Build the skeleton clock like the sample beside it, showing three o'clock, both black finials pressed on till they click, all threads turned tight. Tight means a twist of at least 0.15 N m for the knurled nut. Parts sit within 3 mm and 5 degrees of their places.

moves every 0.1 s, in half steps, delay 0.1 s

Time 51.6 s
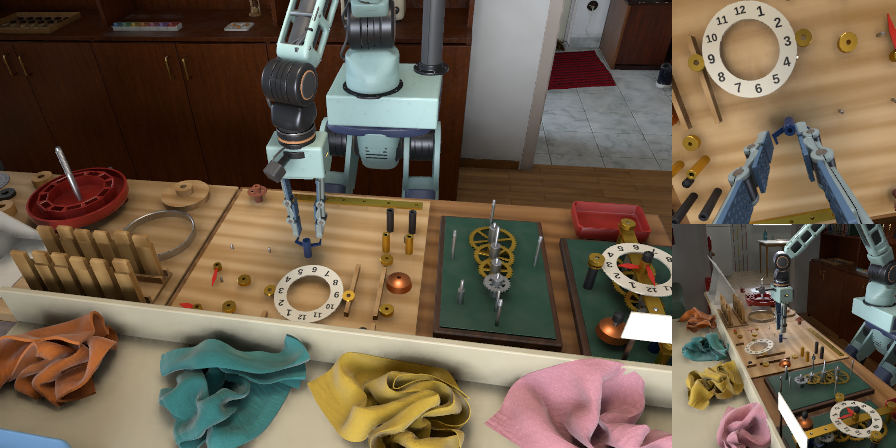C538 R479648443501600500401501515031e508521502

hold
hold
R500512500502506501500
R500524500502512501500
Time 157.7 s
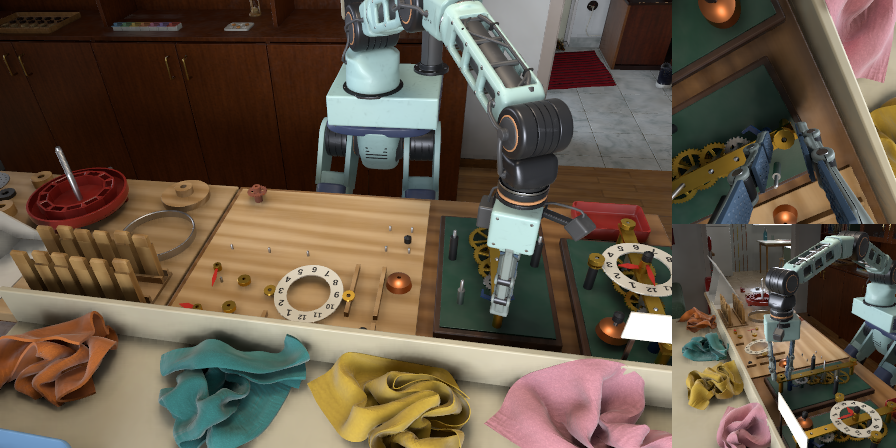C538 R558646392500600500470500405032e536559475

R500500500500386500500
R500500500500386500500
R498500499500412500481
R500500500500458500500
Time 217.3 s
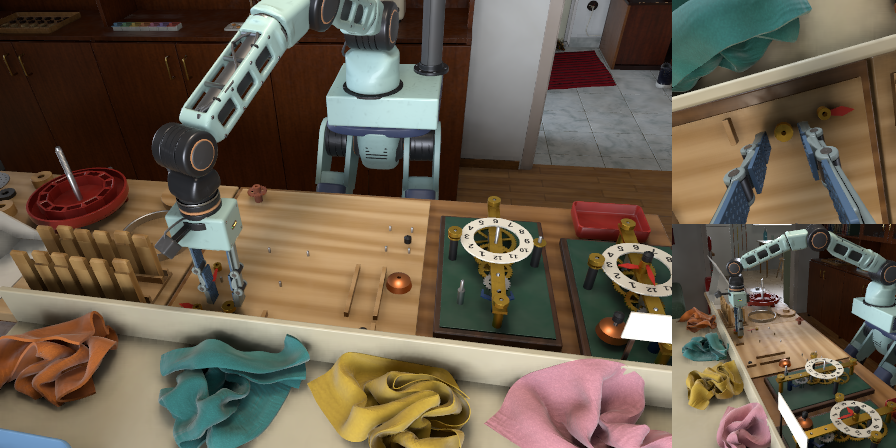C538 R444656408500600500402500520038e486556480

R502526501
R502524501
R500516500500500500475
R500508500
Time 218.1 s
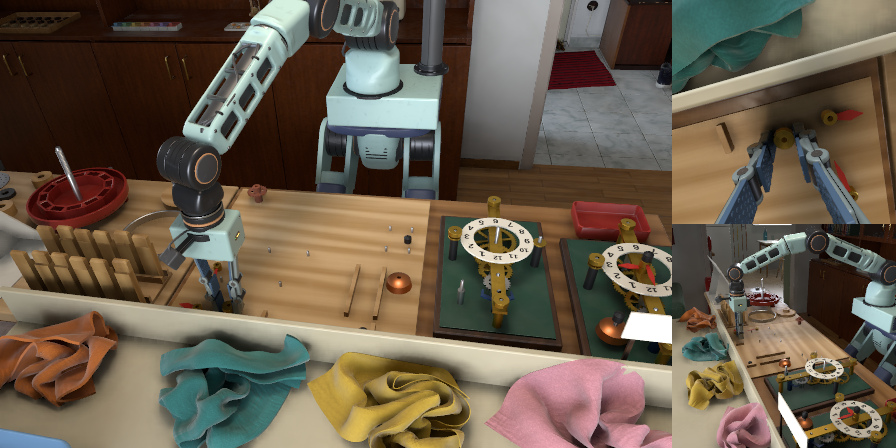C538 R445661408500600500402500520024e485559479

R500490500
R502472501
R518454502500486500500
R546440506500462500500
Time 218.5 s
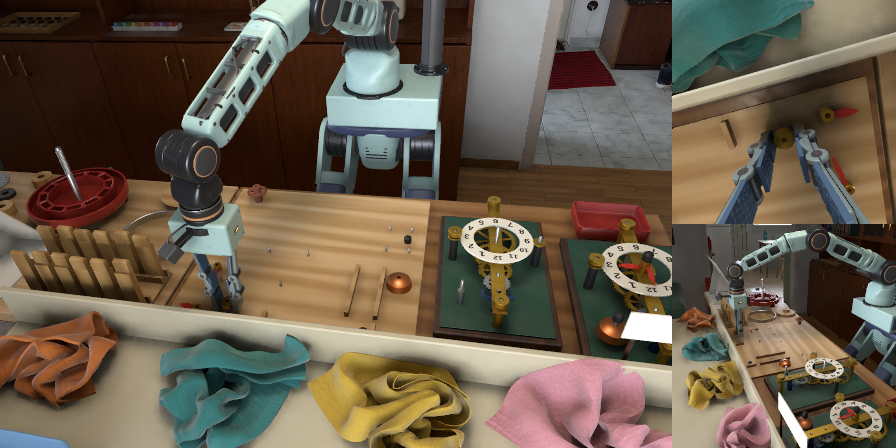C538 R445657409500600500402500519024e486557479

R574440508500440500500
R593450511500426500500
R601462514502418501500
R604468513503416499500
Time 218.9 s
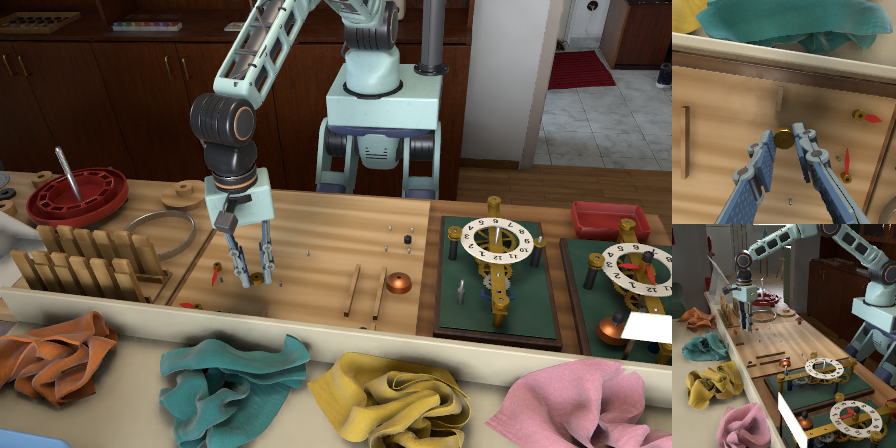C538 R462646411500600499404500472024e493543485

R605472514503414499500e540456524
R607476513501414498500
R607478513501412498500
R605482514501412498500
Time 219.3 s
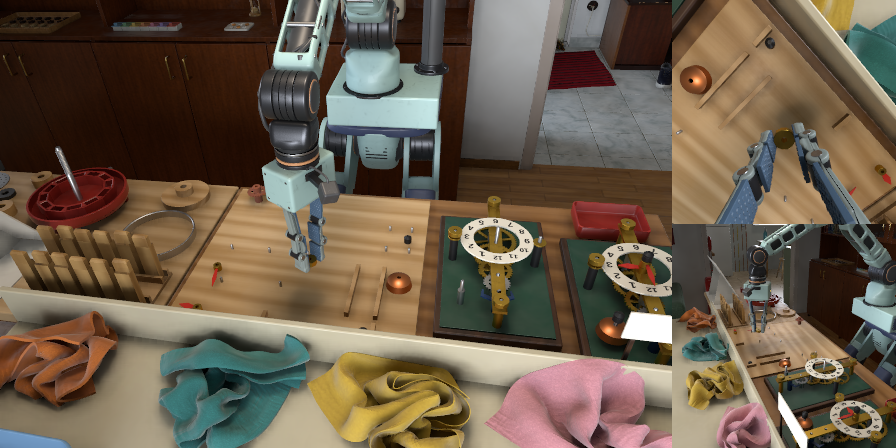C538 R483640413500600500435500424024e501533491

R607484513500414500500
R609484512500412500500
R608486514501412498500
R608488514501412498500
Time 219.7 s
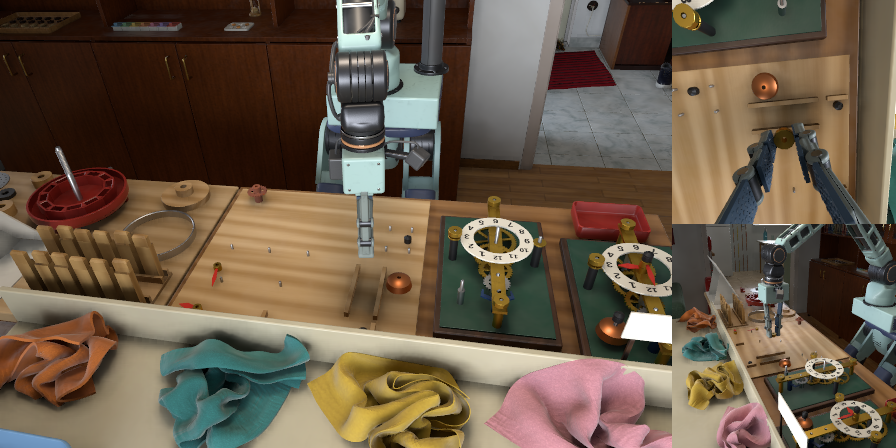C538 R509636417500600500505500400024e507527495

R608490514500412500500
R608490514500414500500
R608492514501412498500
R608494514501412498500
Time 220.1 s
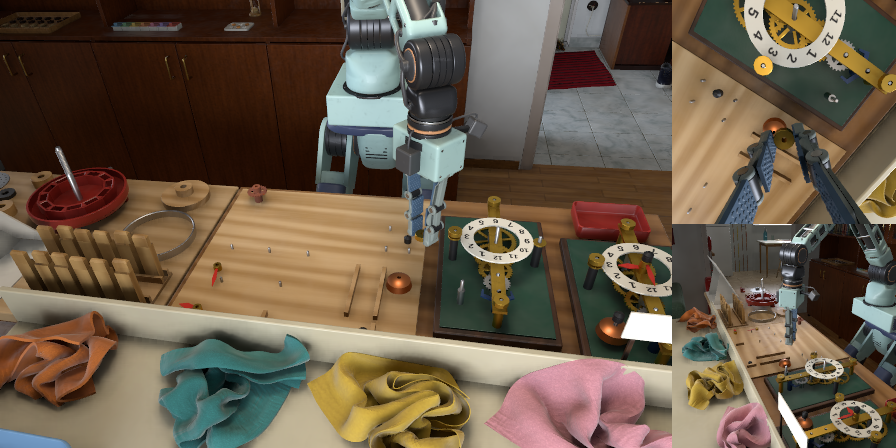C538 R530634420499600500560500420024e512525496

R608496514501412498500
R607496513501412498500
R608500514500412500500
R609502512498412499500
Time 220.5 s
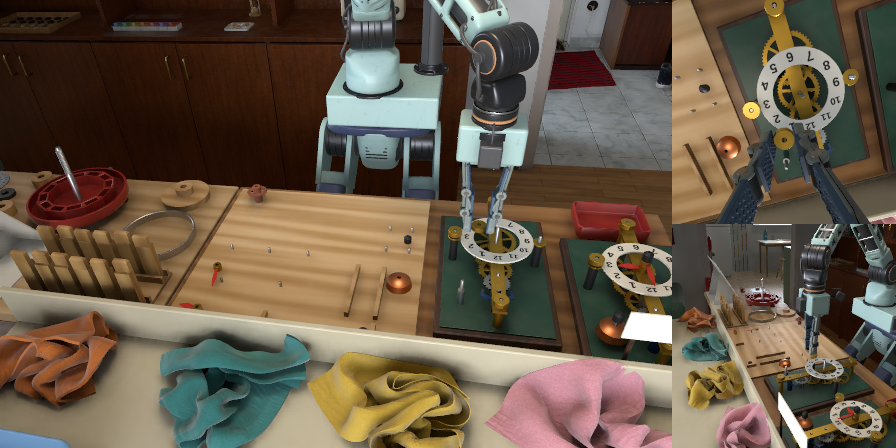C538 R557633423500600501599500484024e517528494

R607508513499414497500
R599514513499420497500
R577524510500438500500
R539534506500468500500
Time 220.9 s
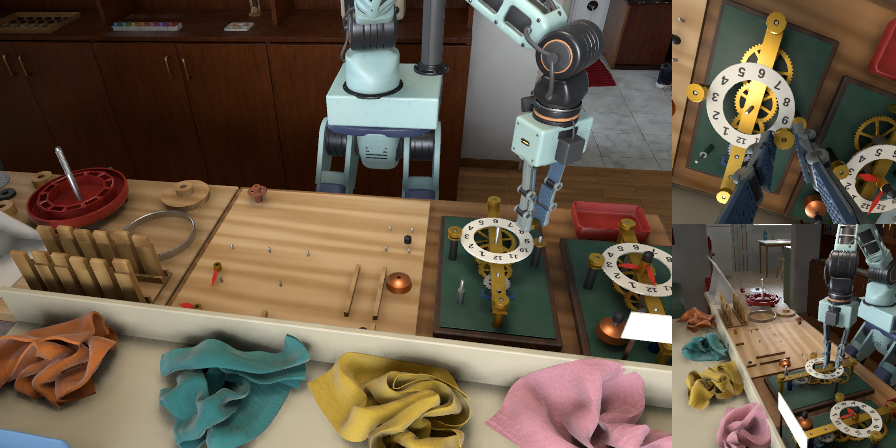C538 R579635426500600500589500545024e524534488

R509530501e509510494
R498514499499500497500
R500502500
hold
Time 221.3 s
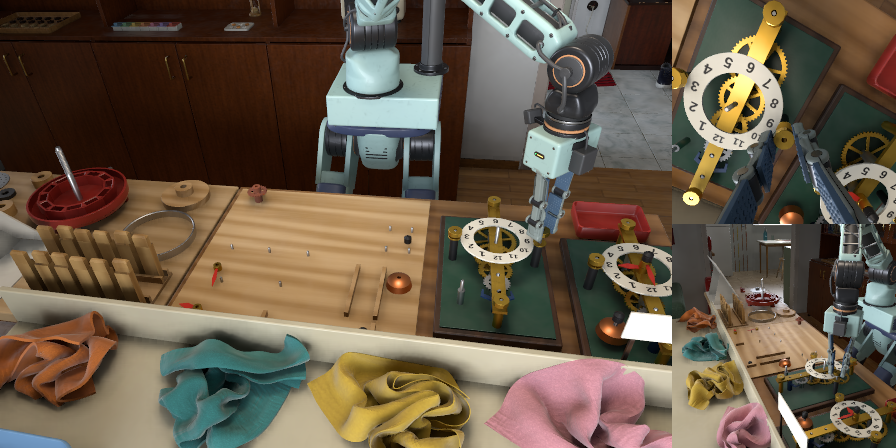C538 R582640426500600500585499553024e527537486

hold
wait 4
R500502500499498502500
R502506501
R502508501
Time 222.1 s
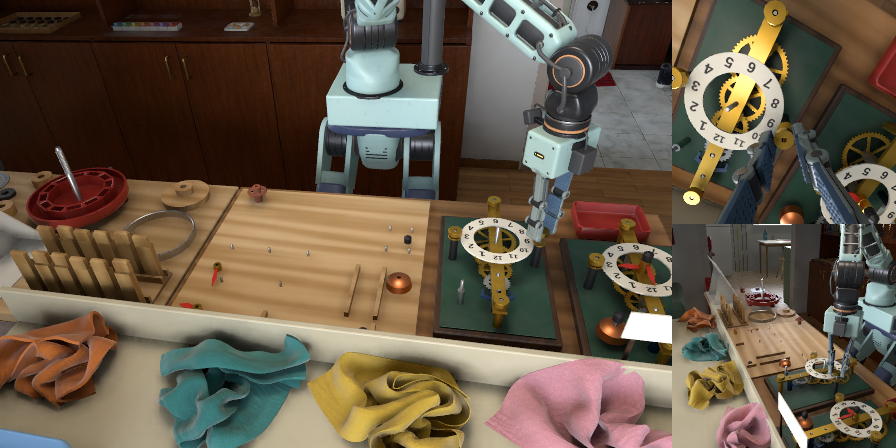C538 R582640426500600500585500553024e527537486

R500508500
R499510502
R500514500
hold
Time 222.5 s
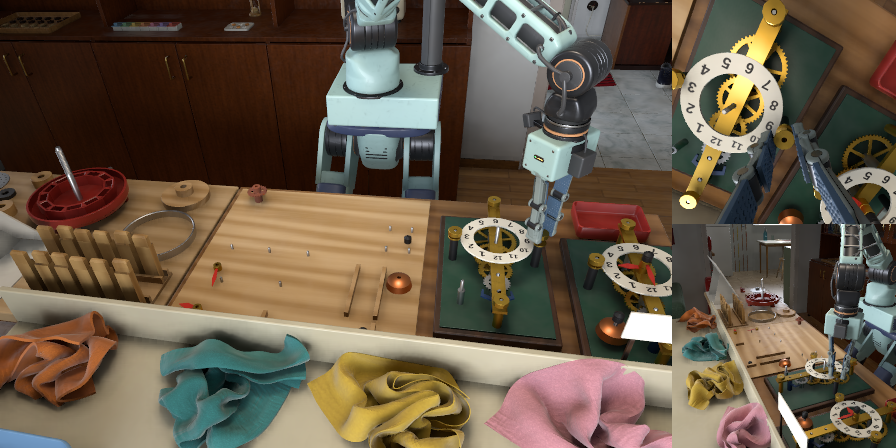C538 R582642427500600500585500553024e527537486

hold
R498500499500500500500
hold
R499500497500508500500
R499500497500548500500
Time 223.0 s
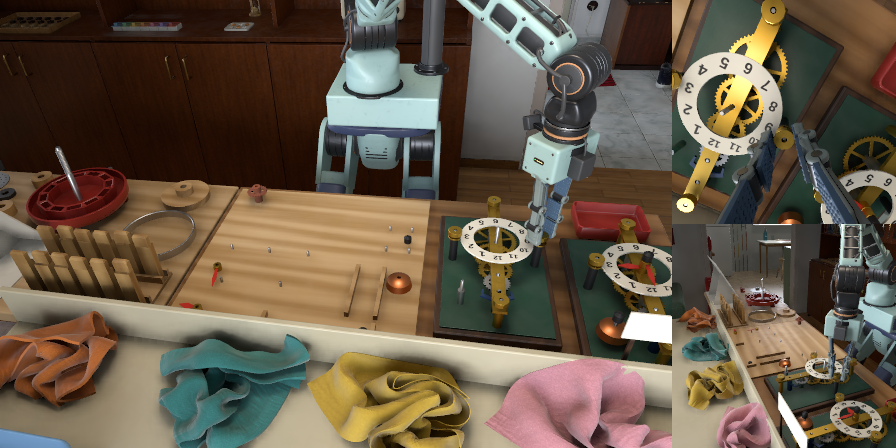C538 R582643427500600500585500553024e527538486

R501500498500592500500
R501500498500614500500
R501500498500618500500
R499500497500618500500
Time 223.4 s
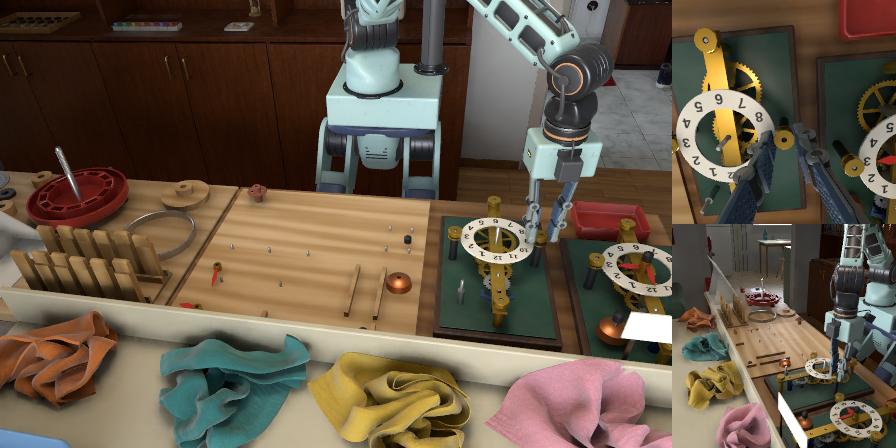C538 R583643427500600501599500487024e531536488

R498500499499616502500
R498500499499616502500
R498500499499616502500
R498500499499616502500
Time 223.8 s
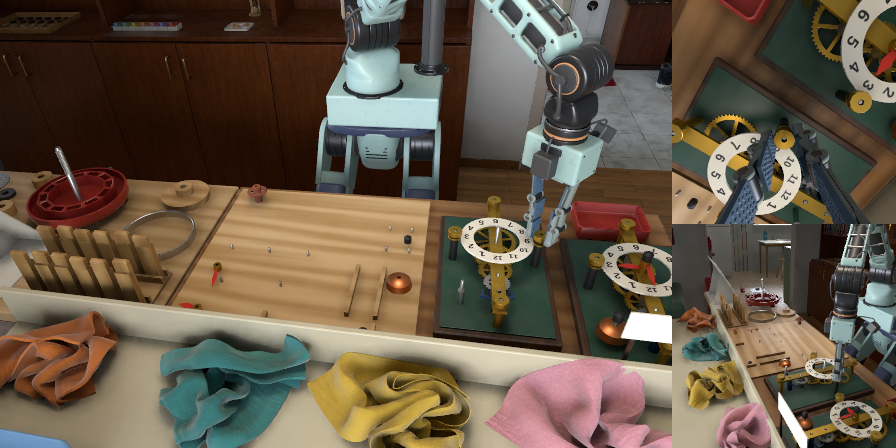C538 R583643427500600501553500415024e537535491

R498500499499618502500
R498500499499616502500
R497500501499616502500e536496519
R497500501499618502500
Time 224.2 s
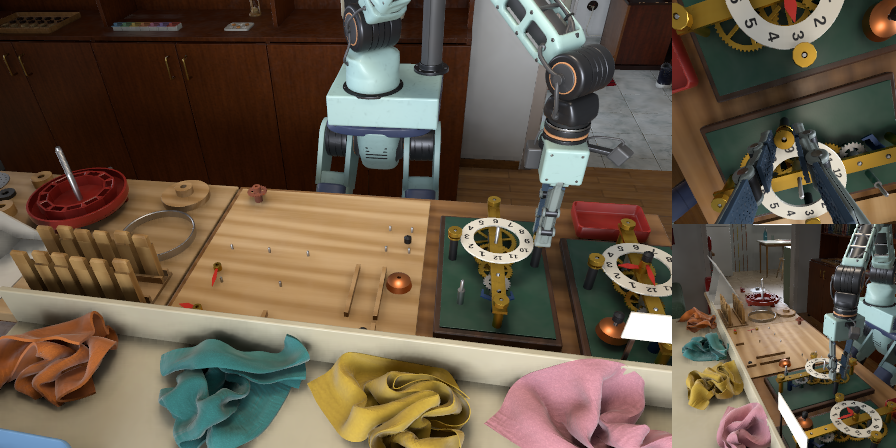C538 R583643426500600500468501405024e543533494

R499500502499618502500
R499500502500616500500
R499500502502616501500
R499500502502616501500
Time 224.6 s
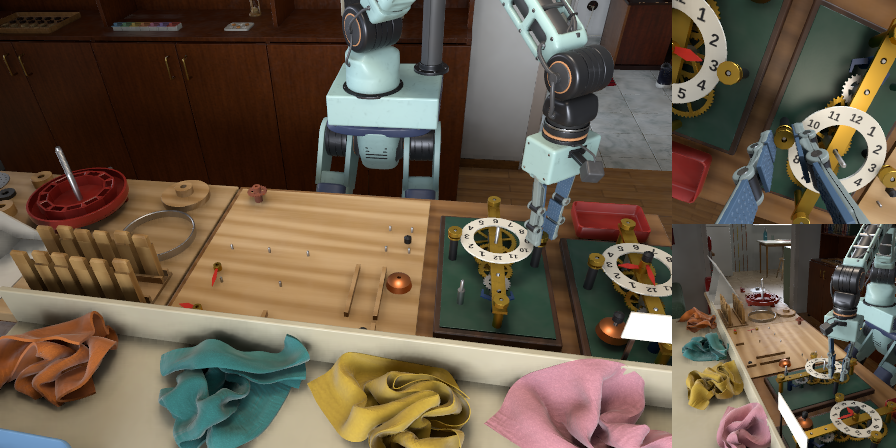C538 R582643426501600500406501466024e549533497

R499500502500616500500
R501500503499616502500
R501500503500616500500
R501500503500618500500
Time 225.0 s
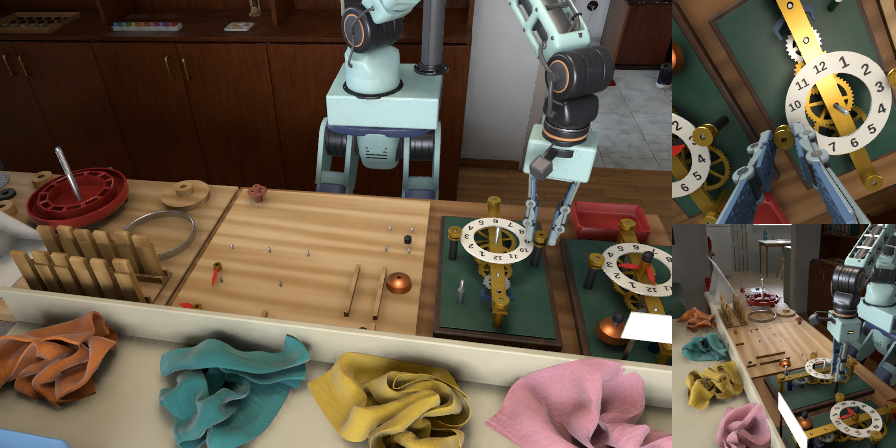C538 R582643426500600500414500551024e555534500

R502500501502616501500e536514514
R502500501500616500500
R502500501499616502500
R502500501500616500500
